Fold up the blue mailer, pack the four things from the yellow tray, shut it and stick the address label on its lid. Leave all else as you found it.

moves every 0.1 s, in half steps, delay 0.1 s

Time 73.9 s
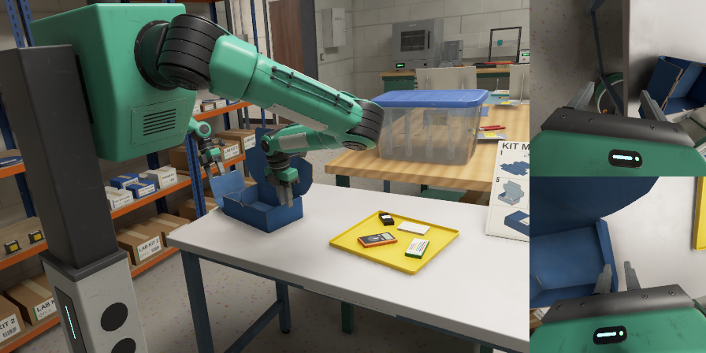C519 R507632554508599507563501423024e549554472 L444636636524593471559462429086e360530626

L502498496502500500460
L511498485500500500460
L520496472500500500460
L529496460
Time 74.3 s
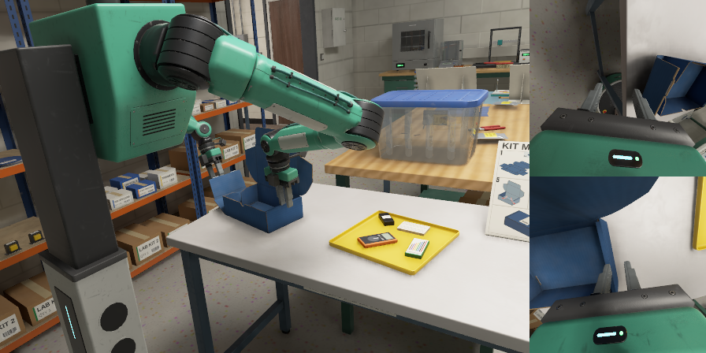C519 R507632554508599507563501423024e549554472 L445635634524593471559462429046e360530626

L534496457
L540490449504498494500
L547484442509494489500e516486505
L542484447517492487500e512480505
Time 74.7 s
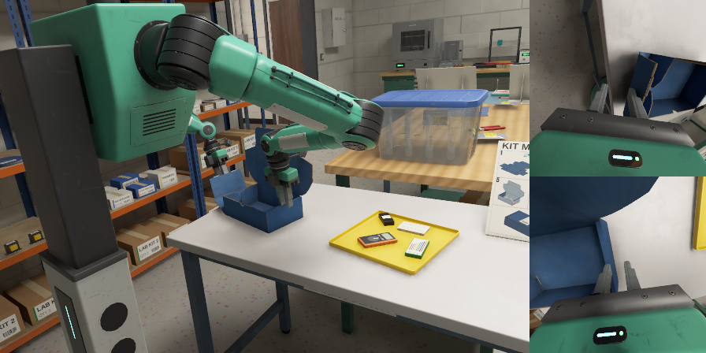C519 R507632554508599507563501423024e549554472 L454634622528593475559463428038e363529627

L536486457521490486500e512482505
L534488459519490484500
L534492455518490481500
L534498455518490479500
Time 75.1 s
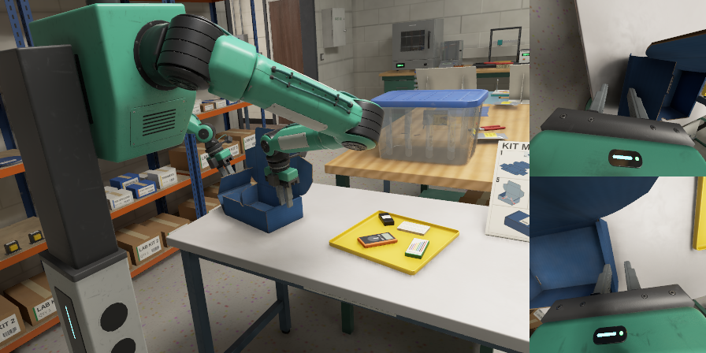C519 R507632554508599507563501423024e549554472 L461631614538592489560466427038e365526627

L532504458518490477500
L527510464520490476500
L523514470520490478500
L516524477511492487500
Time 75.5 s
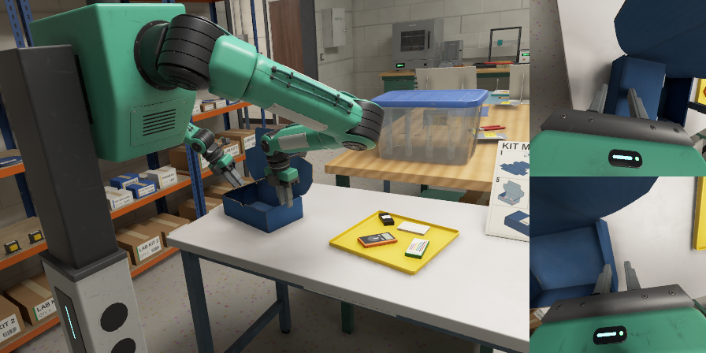C519 R507632554508599507563501423025e549554472 L468632605556583506559466427038e360539623

L513536483504498496500
L511542487504500502500
L507542493507500507500e529526492
L502540496511500511500e533522493
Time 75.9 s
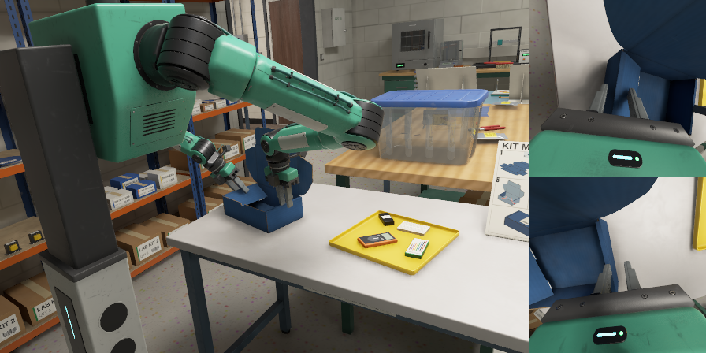C519 R507632554508599507563501423025e549554472 L471638602557581509559467427038e362546621

L500542500515500513500e535522493
L498542500519498516500
L498540502521498518500
L498524502513500513500
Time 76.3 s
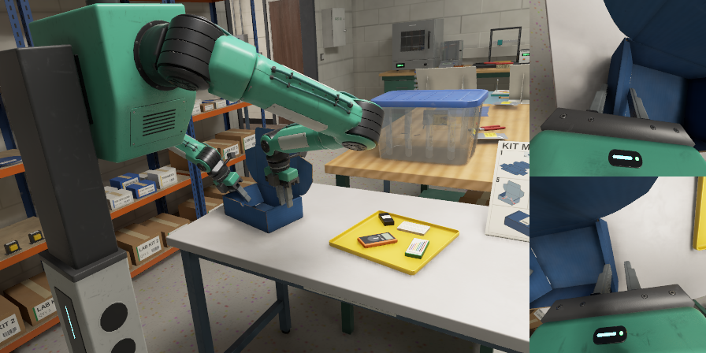C519 R507632554508599507563501423025e549554472 L471646601550585519562480424038e368550619

L498508502
hold
L498502502
hold
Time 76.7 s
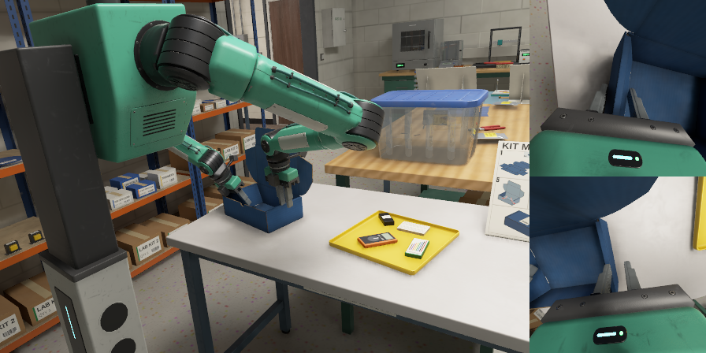C519 R507632554508599507563501423025e549554472 L471648602547586522562486423038e371552618

hold
L493502507509500507462
L487504515515500513500
L489504515515498513500
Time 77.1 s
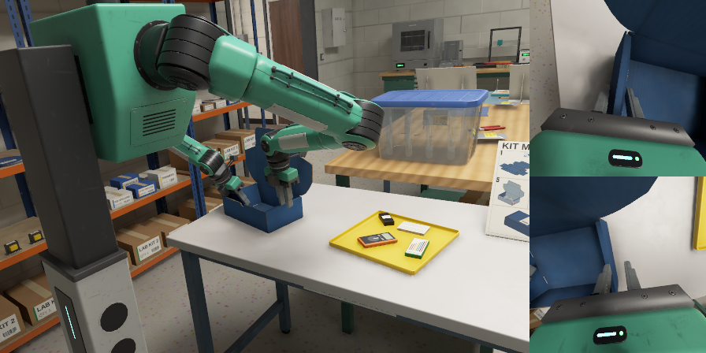C519 R507632554508599508563501423025e549554472 L470648602544586525563490423027e372552618

L489508515513498511500
hold
hold
hold
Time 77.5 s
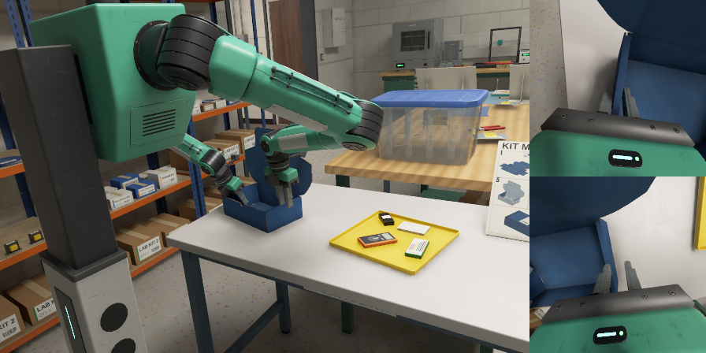C519 R507632554507599508563501423026e549554472 L469648604540586531563498423015e374552618

hold
hold
hold
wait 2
L498518502500500502507
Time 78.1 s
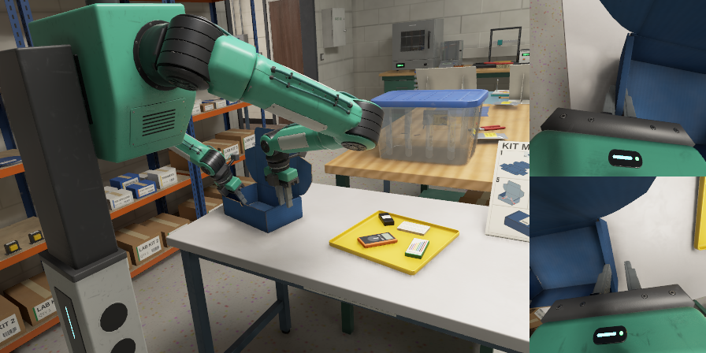C519 R507632554507599508563501423026e549554472 L469648604539586532563500423009e374552618

L498526502
L498532502e511512493
L500534502e511516491
L500536502e507520489
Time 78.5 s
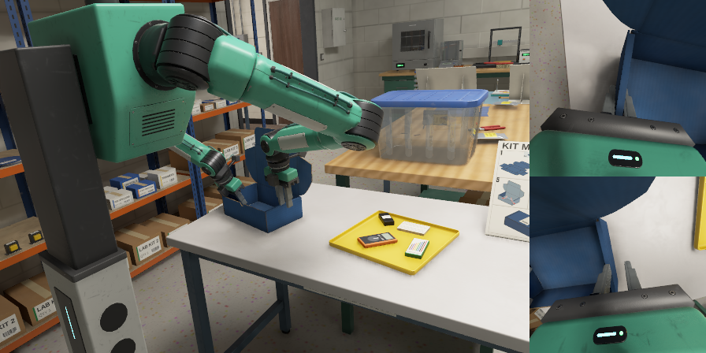C519 R507632554508599508563501423026e549554472 L469649604537588530563500422010e376552618

L500538504
L502538504
hold
L502538506
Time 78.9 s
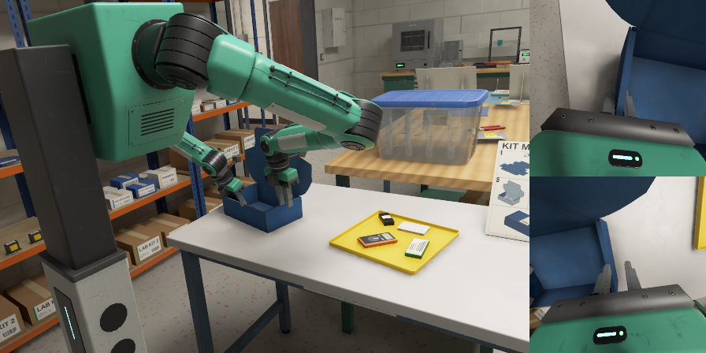C519 R507632554508599508563501423026e549554472 L468650604536589529563500422010e377551618

hold
L502540506
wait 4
L503516506507500491516
L502490504505500492500
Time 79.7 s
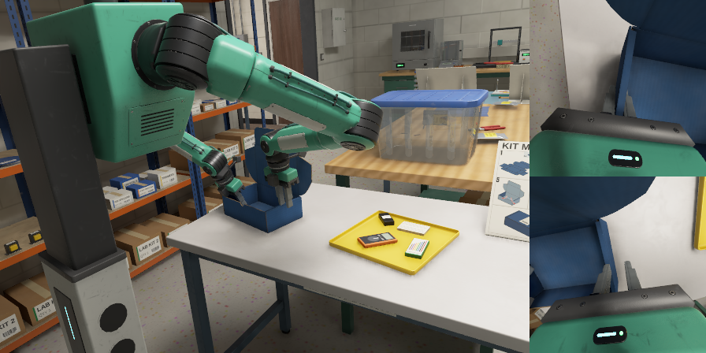C519 R507632554508599508563502423026e549554472 L468650604535589529563500422013e377551619

L498456500498500502500e493472513
L495422494489500513500e504442526
L493404489482500523500e510428529
L493408489480500524500e512430525
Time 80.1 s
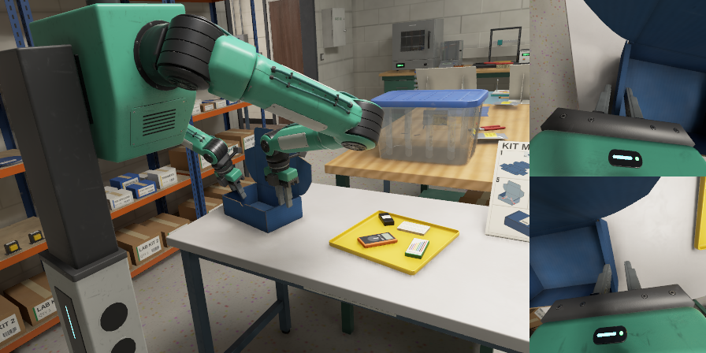C519 R507632554507599508563501423025e549554472 L467639604529593524563500422026e376545622

L497440492487500515500
L498478496494500505500
hold
hold
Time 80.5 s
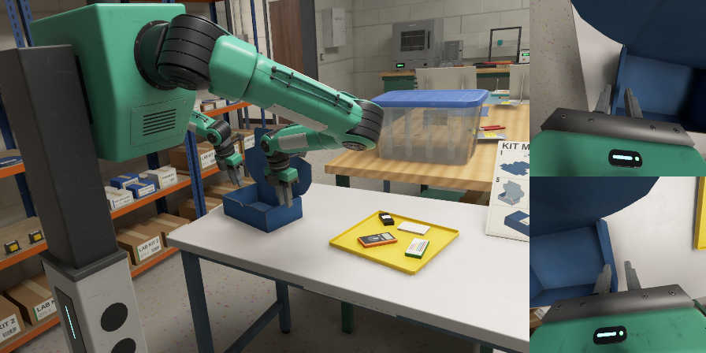C519 R507632554507599508563501423025e549554472 L466629603520597516563500423026e377536625

R518486477498496498500 L500468498
R539458459496492498500 L496438502
R567456439498484500500 L478430518492500497500
R587478423498478500500e537450415 L455444534485500493500
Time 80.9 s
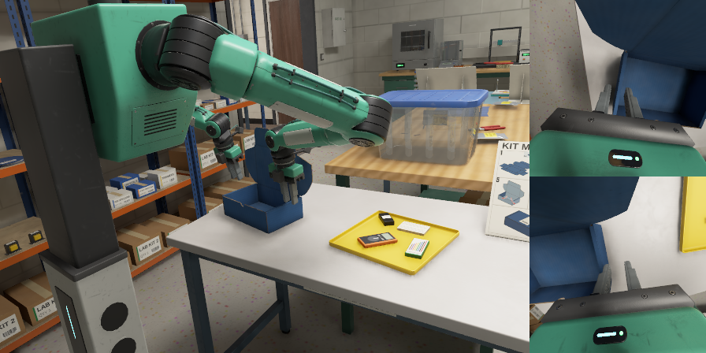C519 R513627549507600507567500426025e552551467 L466621604520597515563499422026e375533626

R601494424496470502500 L440458549481500490500
R607494439494460502500 L435468557479502490500e404462496
R618494456494450502500 L435472563477502488500e406464490
R625492472494444502500 L433472561477502488500
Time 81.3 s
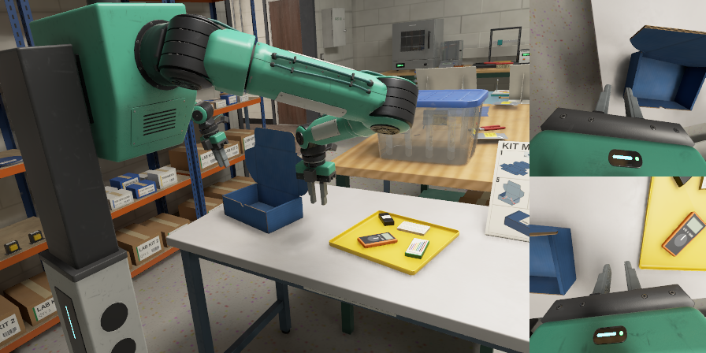C519 R535625534505600505584499445025e559540449 L453612615527596501562483423026e356524626

R627492488492444503500 L431470561477500488500
R624492504492448503500 L437472553479500490500
R626492524496458502500 L459484535486500495500
R619496540496468500500e499496558 L487494511496502498500
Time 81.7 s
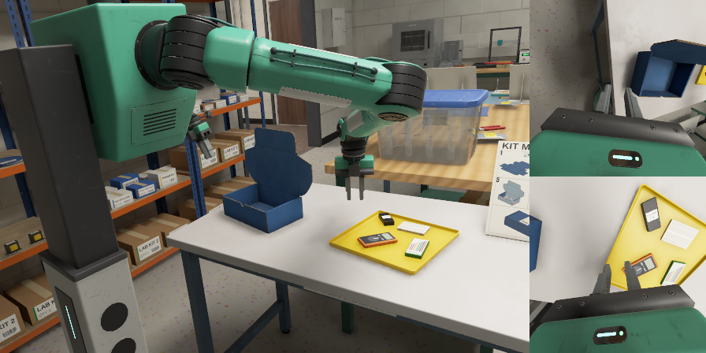C519 R566623534500600501599500484025e562533446 L439606628535593485560466427026e335519622

R618498554498476500500e495502582
R606500557498482500500e487508585
R563498535500490498500e491506561
R519498512e496502528
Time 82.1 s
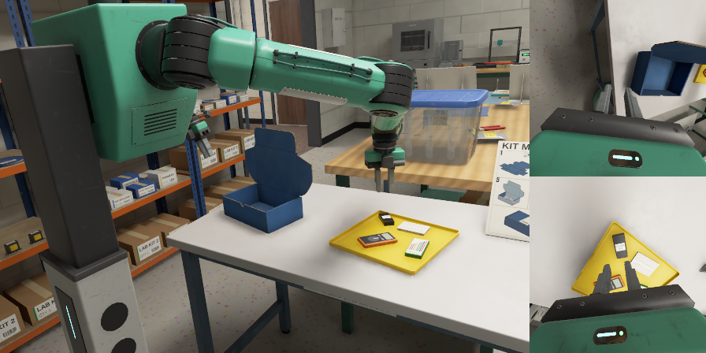C519 R586623544499600500600501497025e561533459 L440606628535593485559466427026e335519621

Re497506508
R496498498 L498498496
hold
hold
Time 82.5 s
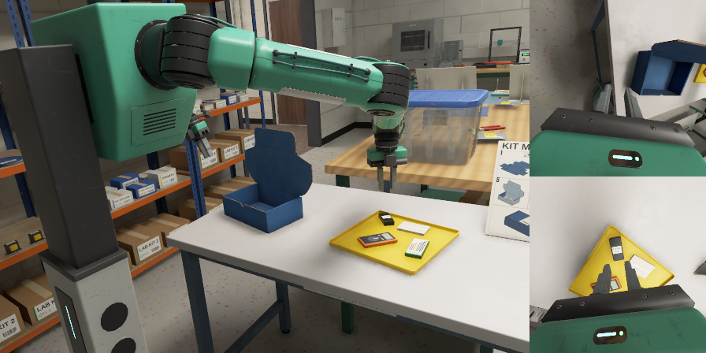C519 R587623545500600500600500498025e560533461 L439606628535593485559466427026e335519621

hold
R498534500500500500522
R496568500
R496582500
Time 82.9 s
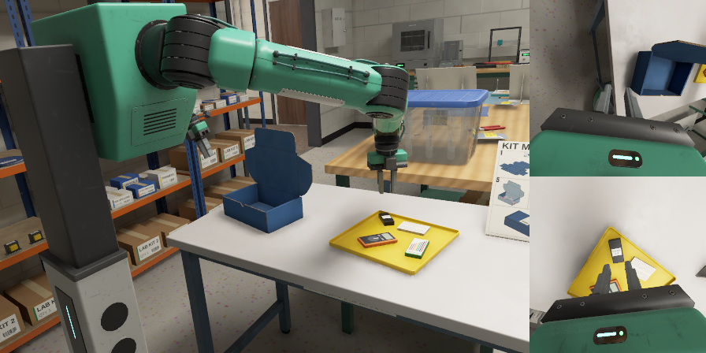C519 R587628545500600500600500498038e560535462 L439606628535593485559466427026e335519621

R500578500
R500574498
R498568498500500498500e475536538
R498548498
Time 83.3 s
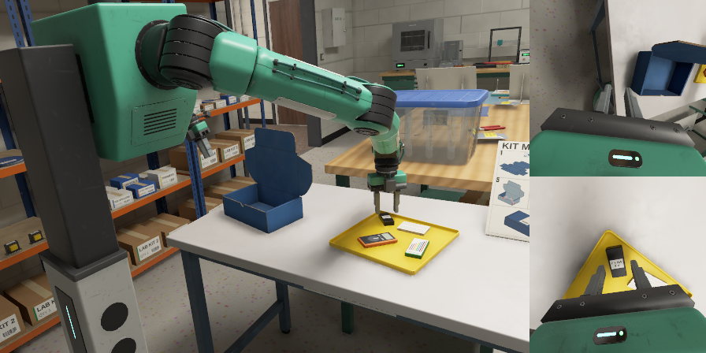C519 R586647546500600500600500498047e554546470 L439606628535593485559466427026e335519621

R500526498
hold
R498500498
hold
